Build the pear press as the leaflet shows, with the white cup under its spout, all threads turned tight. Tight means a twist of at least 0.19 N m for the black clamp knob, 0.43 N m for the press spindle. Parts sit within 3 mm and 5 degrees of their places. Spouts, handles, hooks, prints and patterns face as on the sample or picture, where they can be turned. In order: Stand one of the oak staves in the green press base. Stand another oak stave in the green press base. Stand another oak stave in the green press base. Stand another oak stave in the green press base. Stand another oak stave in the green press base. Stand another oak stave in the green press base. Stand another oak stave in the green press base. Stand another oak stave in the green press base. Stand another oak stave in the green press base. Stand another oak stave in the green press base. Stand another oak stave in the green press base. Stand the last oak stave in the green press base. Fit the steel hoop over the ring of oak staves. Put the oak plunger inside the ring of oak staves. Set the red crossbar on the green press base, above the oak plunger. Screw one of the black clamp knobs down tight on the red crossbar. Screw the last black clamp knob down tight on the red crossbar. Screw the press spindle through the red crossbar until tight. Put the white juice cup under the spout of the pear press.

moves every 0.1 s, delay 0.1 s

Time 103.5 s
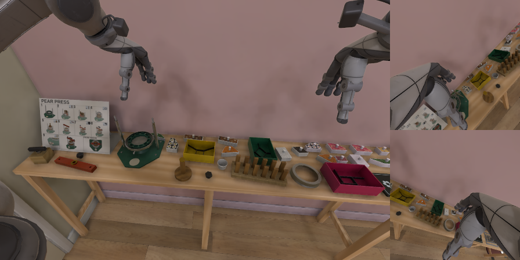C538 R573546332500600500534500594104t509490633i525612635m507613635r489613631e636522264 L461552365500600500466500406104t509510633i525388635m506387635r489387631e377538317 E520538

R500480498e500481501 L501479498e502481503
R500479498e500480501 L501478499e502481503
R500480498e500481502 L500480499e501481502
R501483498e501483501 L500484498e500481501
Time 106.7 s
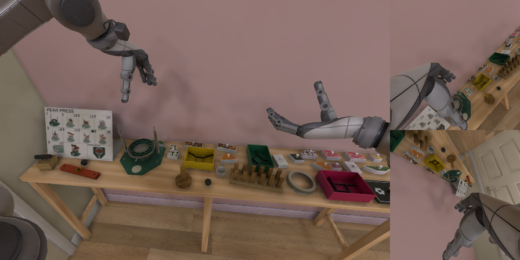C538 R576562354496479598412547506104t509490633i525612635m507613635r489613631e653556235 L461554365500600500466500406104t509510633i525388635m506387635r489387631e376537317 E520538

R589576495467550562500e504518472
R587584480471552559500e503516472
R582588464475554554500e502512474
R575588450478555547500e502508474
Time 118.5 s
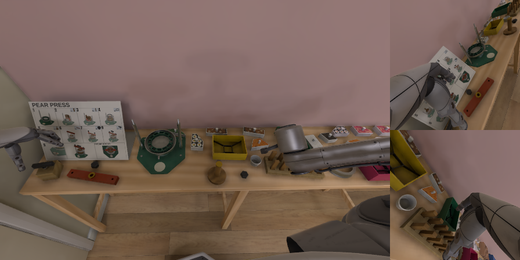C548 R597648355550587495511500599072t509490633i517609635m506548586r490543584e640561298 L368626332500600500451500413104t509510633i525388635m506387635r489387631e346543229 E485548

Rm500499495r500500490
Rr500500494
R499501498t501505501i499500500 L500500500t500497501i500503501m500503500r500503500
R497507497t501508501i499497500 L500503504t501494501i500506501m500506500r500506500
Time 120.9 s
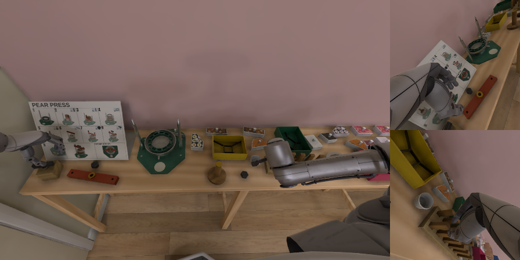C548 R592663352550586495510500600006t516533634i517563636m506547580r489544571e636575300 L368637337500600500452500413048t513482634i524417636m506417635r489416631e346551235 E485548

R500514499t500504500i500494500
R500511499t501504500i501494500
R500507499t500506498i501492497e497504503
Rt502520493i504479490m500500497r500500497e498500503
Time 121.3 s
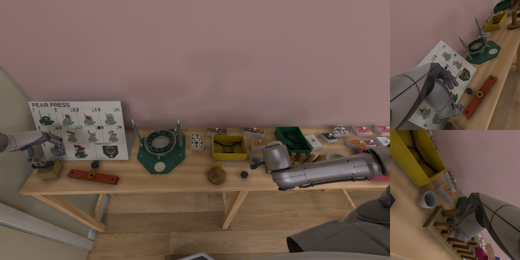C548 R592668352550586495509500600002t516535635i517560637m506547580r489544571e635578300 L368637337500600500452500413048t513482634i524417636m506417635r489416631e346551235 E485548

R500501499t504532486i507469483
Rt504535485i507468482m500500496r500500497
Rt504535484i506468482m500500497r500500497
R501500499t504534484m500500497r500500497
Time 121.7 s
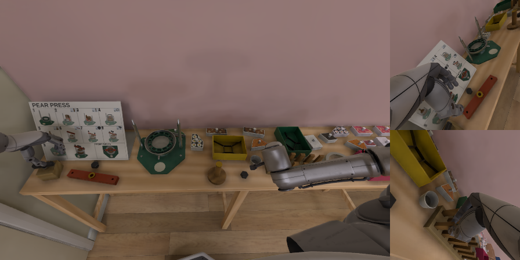C548 R592669352550586495509500600000t516536634i518557635m506547576r489544567e635578300 L368637337500600500452500413048t513482634i524417636m506417635r489416631e346551235 E485548

R501498499t504534484m500500497r500500497
R501492499t504533485m500500497r500501497
R499484499t504533485m500500497r500501497
R496476499500498500500t504533485m500500497r500501497
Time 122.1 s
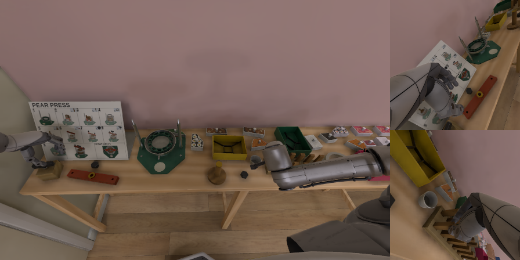C548 R592667352550586495509500600000t516537634i518558635m507547572r489544564e635578300 L368637337500600500452500413048t513482634i524417636m506417635r489416631e346551235 E485548

R488473498500496500500t504533485m500500497
R472474497500492500500t504533485m500501497r500501498
R457477496500488500500t504533485e488506516
R448480495500485500500t504533485r500502499e483512520
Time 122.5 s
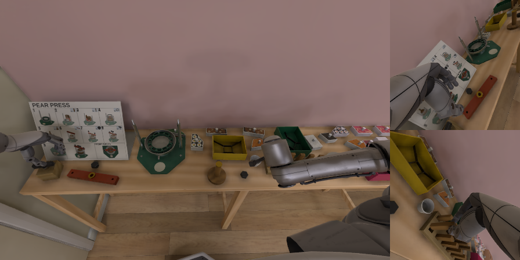C548 R581656351550587501498500600000t516537634i518558635m507548568r489546561e634575303 L368637337500600500452500413048t513482634i524417636m506417635r489416631e346551236 E485548

R445482494499483499500t504533485e480515522
R445483493499481499500t504533485e479515522
R447484494500480500500t504533485e478512522
R450485494500480500500t504533485e479509521
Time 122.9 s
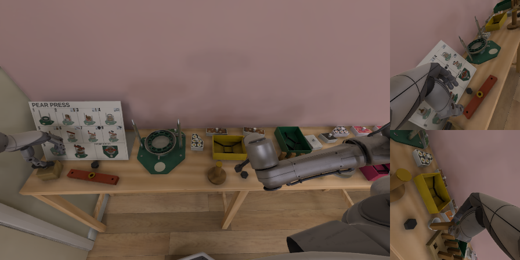C548 R559648349549586513473501596000t516537634i518558635m507548568r489547560e627580311 L368637337500600500452500413048t513482634i524417636m506417635r489416631e346551235 E485548

R452485496499480500500t504533485
R454487499499480500500t504533485
R455489502499480500500t504533485
R456490505500480500500t504533485e478499520
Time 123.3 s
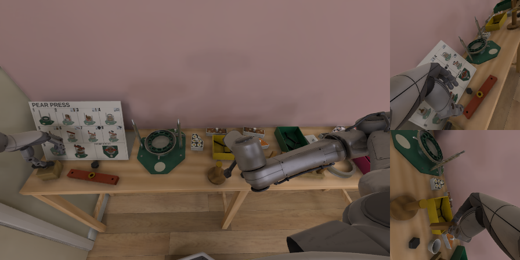C548 R542644350545586525450502586000t516537634i518558635m507548568r489547560e620583317 L368637337500600500452500413048t513482634i524417636m506417635r489416631e346551235 E485548

R456492507500480500500t504533485e479495521
R457493510499480500500t504533485
R458494513499479500500t504533485
R459496517499479501500t504533485
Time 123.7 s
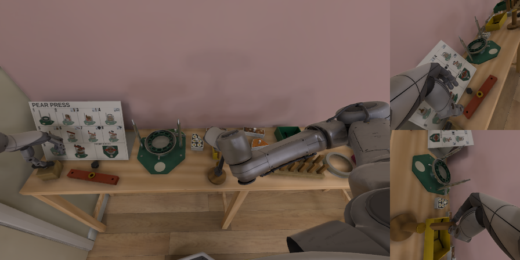C548 R521641354536585537425503566000t516537634i518558635m507548568r489547560e609581327 L368637337500600500452500413048t513482634i524417636m506417635r489416631e347551235 E485548

R460497519500480501500t504533485
R460498521500480501500t504533485
R459499523499480501500t504533485e479487517
R458499526499479501500t505534485
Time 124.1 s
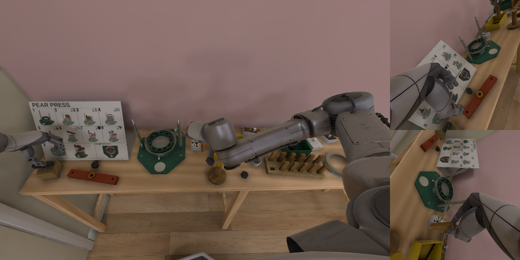C548 R503640363525586545409504542000t516537634i518558635m507548568r489547560e600578334 L368637336500600500452500413048t513482634i524417636m506417635r489416631e346551235 E485548

R456499527499479501500t505534485
R455499528500480501500t505533485
R453500528500482501500t505533485
R454501528500483501500t505534485
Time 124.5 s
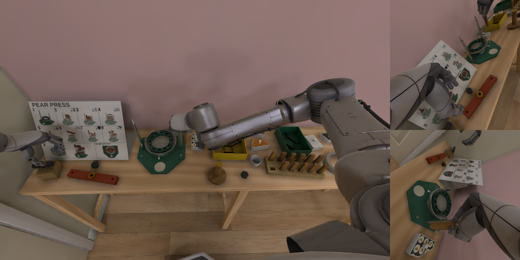C548 R484640375512586550401505516000t516537634i518558635m507548568r489547560e588573341 L368637336500600500452500413048t513482634i524417636m506417635r489416631e347551235 E485548

R459506525499485501500t505534485
R471515518499489501500t505534485
R484522511500493501500t505534485
R495520504t505534485
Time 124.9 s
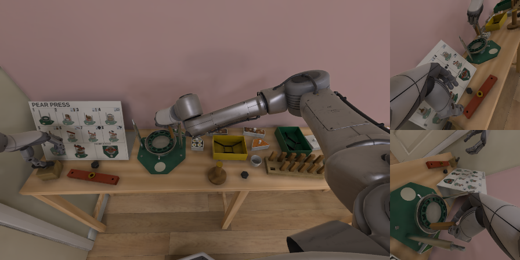C549 R471644382504586550400505500000t516537634i518558635m507548568r489547560e578572344 L368637336500600500452500413048t513482634i524417636m506417635r489416631e347551235 E485548

R501514501t505534485e495507499
R503507499500500500500t505534484e496502500
R502503499t505534484
Rt505534484
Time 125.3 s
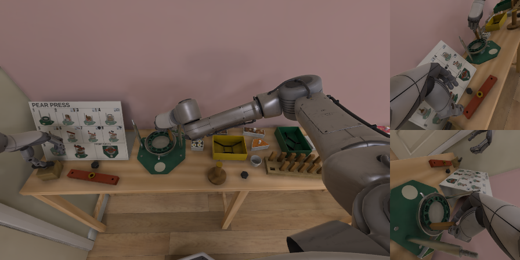C548 R469650383503586551400505498000t516537634i518558635m507548568r489547560e574575344 L368637336500600500452500413048t513482634i524417636m506417635r489416631e347551235 E485548

Rt505534484
Rt505533485
Rt505533485
Rt505534485
Rt505534484
R502499500t505534484
Rt505534484
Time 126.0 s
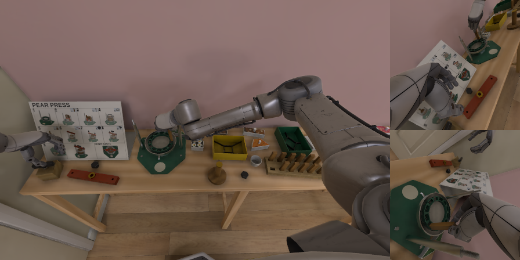C548 R470650383503586551400505498000t516537634i518558635m507548568r489547560e575576344 L368637336500600500452500413048t513482634i524417636m506417635r489416631e347551235 E485548

Rt505534484
Rt505534484
Rt505534484
Rt505534484
Rt505534484
Rt505534484
Rt505534484
Rt505534484
Rt505534484
Rt505534484
Rt506534484
R501500498500501502500t506534484
R500502497500503504500t506534484
R501504497500503504500t506534484
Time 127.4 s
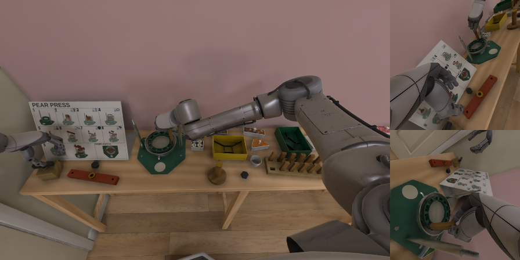C549 R470650383503586550400504498000t516537634i518558635m507548568r489547560e575576344 L368637336500600500452500413048t513482634i524417636m506417635r489416631e347551235 E485548

R501505498500502502500t506534484
R501505499t506534484
R501506499
R501505499
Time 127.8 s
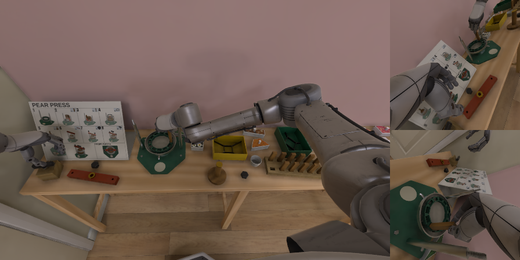C548 R469653383501586550400501502000t516537634i518558635m507548568r489547560e576581342 L368637336500600500452500413048t513482634i524417636m506417635r489416631e347551235 E485548

R501505499
R501505499
R501505499
R502503499
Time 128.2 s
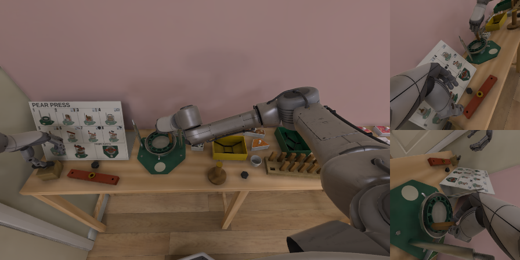C549 R469655383501586550400501501000t516537634i518558635m507548568r489547560e575583341 L368637336500600500452500413048t513482634i524417636m506417635r489416631e347551235 E485548

hold
hold
hold
R501500499t503521492i503480491
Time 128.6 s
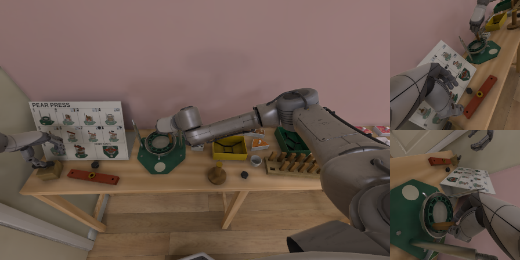C548 R469656383501586550400501501000t516537634i518558635m507548568r489547560e576583341 L368637336500600500452500413048t513482634i524417636m506417635r489416631e347551235 E485548

Rt501504499i501496499
Rt500499500i499500500
R502500499i499500500
Rt500500499i499500499
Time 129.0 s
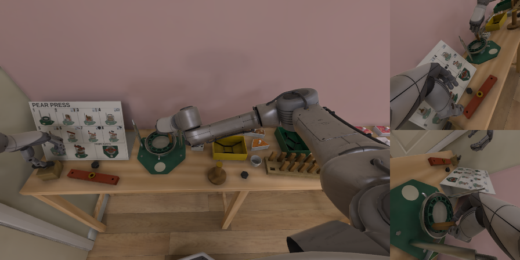C548 R469656383501586550400501501003t516535634i519559636m507548568r489547560e575583341 L368637336500600500452500413048t513482634i524417636m506417635r489416631e347551235 E485548

R502498499t500500499i500501499
R501493496t499497499i499504499
R501487492t499493500i499511499m500498503r500498504
R505481486500503501500t498492501i498512500m500499508r500499505
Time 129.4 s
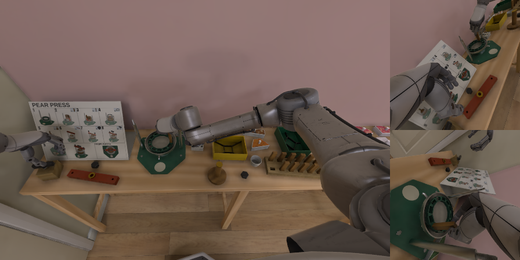C549 R469654382501586550400501502007t516532633i518562635m507548568r489547560e576582341 L368637336500600500452500413048t513482634i524417636m506417635r489416631e347551235 E485548

R513478482499506501500t499496501i499508501r500499506
R529483481499509502500t500500501m500500504r500499506
R545491481499513503500t501503500m500500502
R554497482498516504500m500500502r500498504e544509480
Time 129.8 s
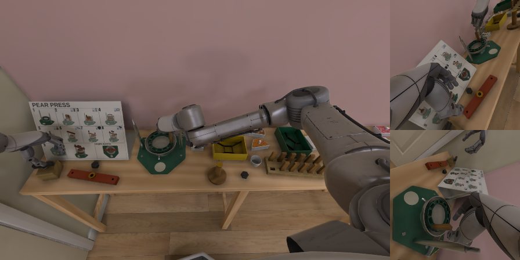C548 R477647375504587549401499511016t515527634i517573636m507547576r489545568e588583338 L368637336500600500452500413048t513482634i524417636m506417635r489416631e347551235 E485548

R556499482497518504500t500501500m500500502e543508478
R554500483497519504500m500500502e540508476
R552501484498520503500m500500502e537508475
R550500485498520503500m500500502
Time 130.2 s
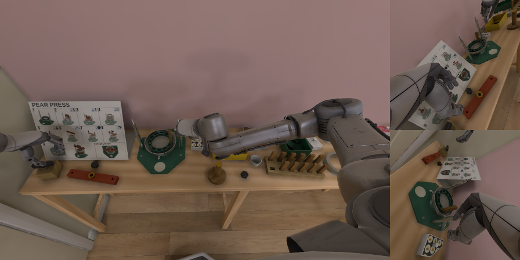C548 R498646368510589544407493536015t515529634i517573636m507546578r489543571e605585328 L368637336500600500452500413048t513482634i524417636m506417635r489416631e346551235 E485548

R548500486498520504500m500501502
R547501488498520504500
R547502490498520504500
R547503492497520504500e525496478
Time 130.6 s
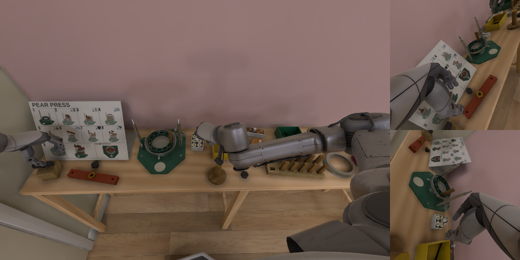C548 R518647363517591537421490560015t515529634i517573636m507547580r489543571e618587317 L368637336500600500452500413048t513482634i524417636m506417635r489416631e346551235 E485548

R547504493497520504500
R546504495498520503500
R546505497498520503500
R547505499498520504500
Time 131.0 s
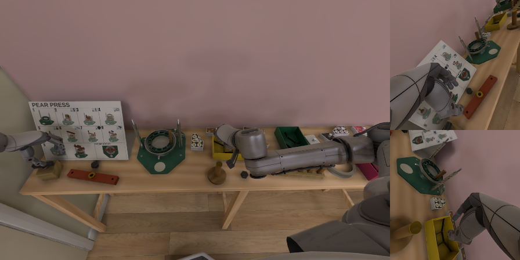C548 R537648360520594529441488580015t515529634i517573636m507547580r489543571e628585307 L368637337500600500452500413048t513482634i524417636m506417635r489416631e346551235 E485548

R547506500498520504500e519488481
R548507502498519504500
R550508504497519503500
R553509505497520503500
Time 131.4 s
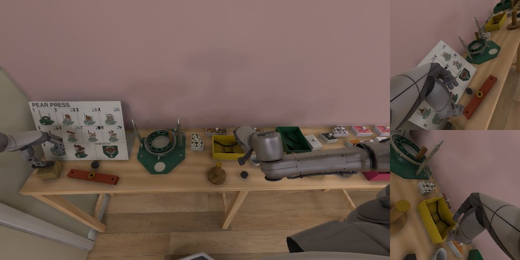C548 R553651360521596521463488592015t515529634i517573636m507547580r489543571e634581301 L368637337500600500452500413048t513482634i524417636m506417635r489416631e346551235 E485548

R555510505498520504500
R557510504498519504500e514480483
R557509504498517503500e512478486
R552509504499514502500e509481489
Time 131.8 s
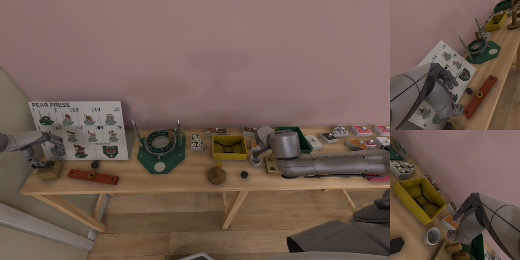C548 R575655362520597511490491599015t515529634i517573636m507547580r489543571e641573293 L368637337500600500452500413048t513482634i524417636m506417635r489416631e346551235 E485548

R542509503499511502500
R527510502499507501500
R513510501500504501500
R504507499
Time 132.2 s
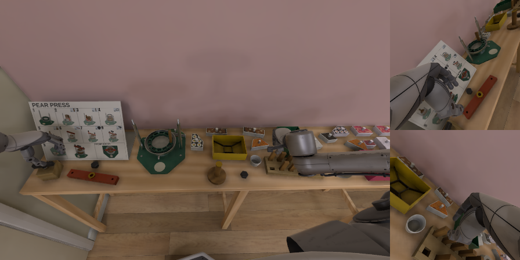C548 R592659364518598506507493600015t515529634i517573636m507547580r489543571e644567289 L368637337500600500452500413048t513482634i524417636m506417635r489416631e346551236 E485548

R501503499
hold
hold
hold
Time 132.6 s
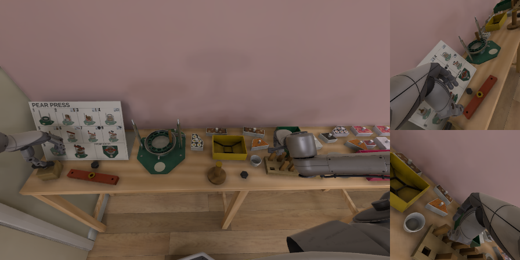C548 R594662364518598506508493599015t515529634i517573636m507547580r489543571e644569288 L368637337500600500452500413048t513482634i524417636m506417635r489416631e346551235 E485548

hold
hold
R499499499
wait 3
R500503498t501503500i500495500
R500507497t501505500i500494500
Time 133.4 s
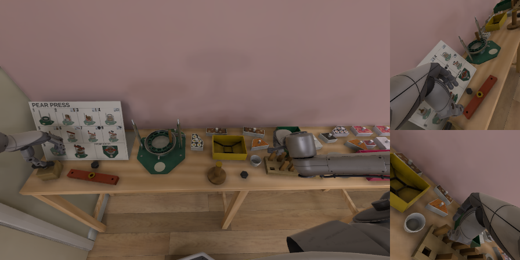C548 R593662364518598506508493599014t515530634i517572636m507547580r489543571e644569288 L368637337500600500452500413048t513482634i524417636m506417635r489416631e346551235 E485548

R500511497499500499500i500493500
R500513498t501504500i501493500
R500512499t501504500i501493500
R501509499t501504500i501493499
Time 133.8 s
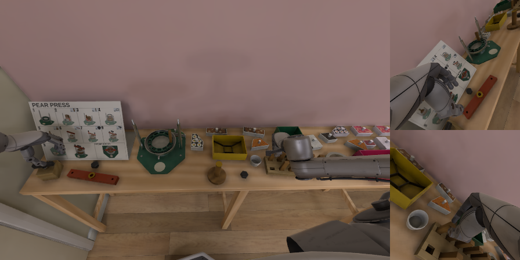C548 R593667363519598505508494599005t516535634i517564636m507547580r489543571e643572288 L368637337500600500452500413048t513482634i524417636m506417635r489416631e346551235 E485548

Rt501504500i501493499
Rt501506498i501492497
Rt502520493i503480492m500500497r500501497
R500499499t504532486i506470484r500500497
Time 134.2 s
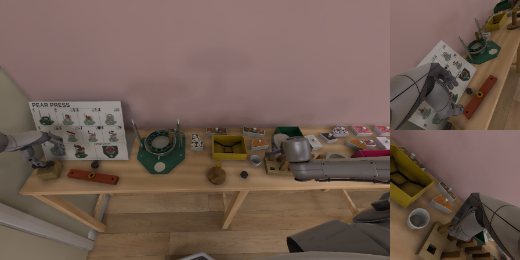C548 R593668363519598505508493599001t516536634i518559636m507547580r489543571e642574288 L368637337500600500452500413048t513482634i524417636m506417635r489416631e346551236 E485548

R500493499t504534484i507468482m500500496r500500497
R500487499t504534484i507467482m500500497r500500497
R499481500t504534484m500500497r500500497
R495479502500501500500t504534484m500500497r500500497
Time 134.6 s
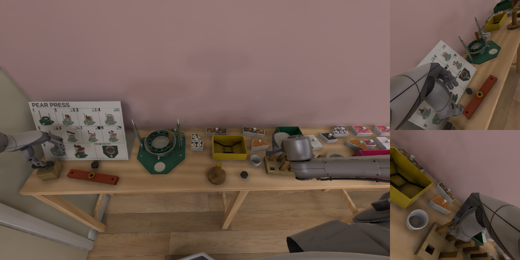C548 R593664363519598505508493599000t516538634i518559635m507547575r489544566e643571288 L368637337500600500452500413048t513482634i524417636m506417635r489416631e346551235 E485548

R484478509500503500500t504533485m500500497r500501497
R472481516500504500500t504533485m500500497r500501497
R461482523500506500500t504533485m500500497r500501497e479520532
R456481527500508500500t504533485m500500497
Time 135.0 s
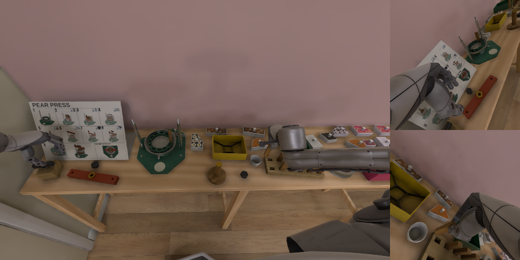C548 R585657368519598504512493599000t516538634i518559635m507548572r489545563e641572292 L368637337500600500452500412048t513482634i524417636m506417635r489416631e346551236 E485548

R454480528500509500500t504533485m500500497r500501498
R454480527500510500500t504533484m500501498
R454480527500511499500t504533484m500501498r500502499
R453480527500511499500t504533485
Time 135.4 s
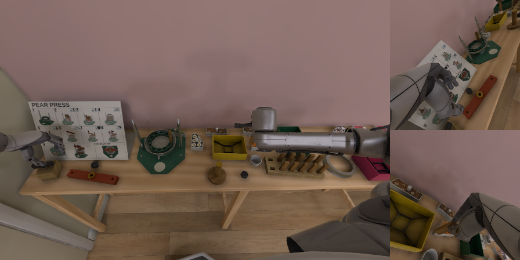C548 R565648381519598501527494596000t517538634i518559635m507549568r489546560e625584311 L368636337500600500452500413048t513482634i524417636m506417635r489416631e346551235 E485548

R453480527501511500500t504533485e449515541
R453480527501512500500t504533485e446510540
R453481525500513500500t504533485
R451483522500513499500t504533485
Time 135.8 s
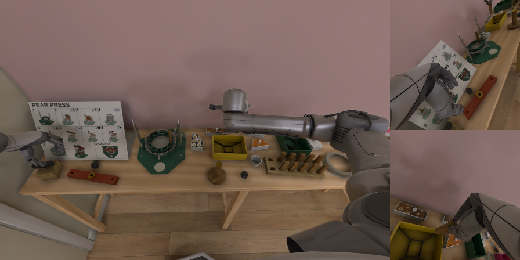C548 R548642391519598498541494591000t517538634i518559635m507549568r489547560e609588323 L368637336500600500452500413048t513482634i524417636m506417635r489416631e346551235 E485548

R449485517501513499500t503533485
R447487513501513500500t503533485
R446490507501513500500t503533485e434502520
R445492503500512500500t503533485e435494518
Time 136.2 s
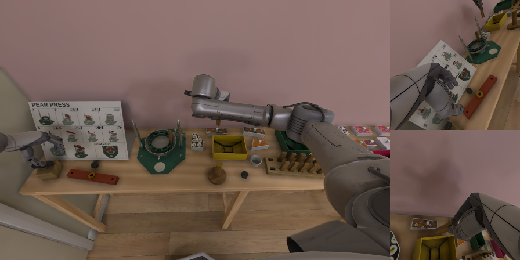C549 R524636398519598494559493580000t516538634i518559635m507549568r489547560e578592337 L368637336500600500452500413048t513482634i524417636m506417635r489416631e347550235 E485548

R444495497500512500500t503533485e439478520
R445497493500512500500t503533485e441467519
R446497491501512500500t503533485e439466515
R446498490501511500500t503533485e437473507
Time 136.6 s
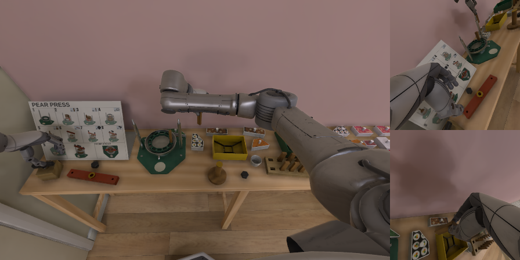C549 R501635396518598491572493569000t516538634i518559635m507549568r489547560e554582344 L368637336500600500452500413048t513482634i524417636m506417635r489416631e347551235 E485548

R446499489500510500500t503533485e436482498
R446500489500509501500t503533485e433484493
R449507489500509501500t503533485e433483487
R456516490500508501500t503533485e434485483
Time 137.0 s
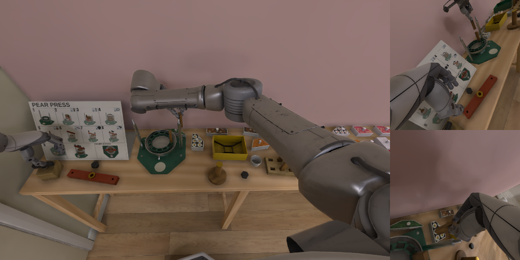C549 R481636392517598489580493559000t516538634i518559635m507549568r489547560e535576343 L369637336500600500452500413048t513482634i524417636m506417635r489416631e347550235 E485548

R470525493500506500500t503533485e445496478
R484529496501504501500t503533485e460510479
R495525498501502501500t503533485e475514483
R501517498t503533485
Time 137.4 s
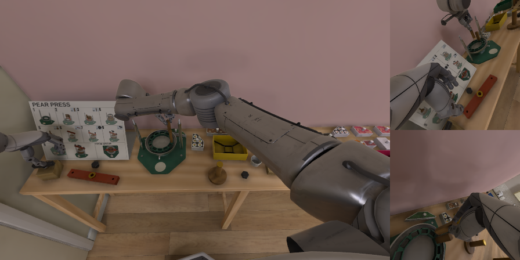C548 R469647390516598487585493552000t516538634i518559635m507549567r489547560e512575335 L369637336500600500452500412048t513482634i524417636m506417635r489416631e348550235 E485548

R503508499t503533485
R503503498t503533485
Rt503533485
Rt503533485
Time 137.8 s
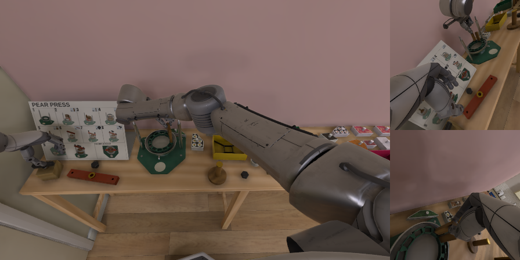C549 R469650390516598488585493552000t516538634i518559635m507549567r489547560e511577334 L369637336500600500452500413048t513482634i524417636m506417635r489416631e347550235 E485548

Rt503533485
R502499499t503533485
Rt503533485
Rt503533485
Rt503533485
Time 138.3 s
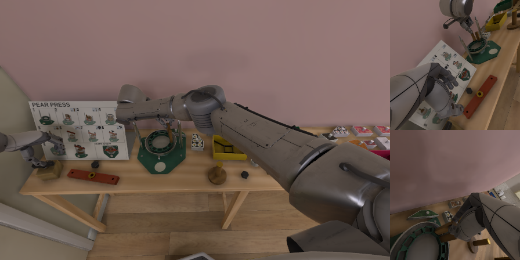C549 R469650390516598488585493552000t516538634i518559635m507549567r489547560e511577334 L369637336500600500452500413048t513482634i524417636m506417635r489416631e347550235 E485548

Rt503533485
R503498497t503533485
R504498497t503533485
Rt503533485
Rt503533485
Rt503533485
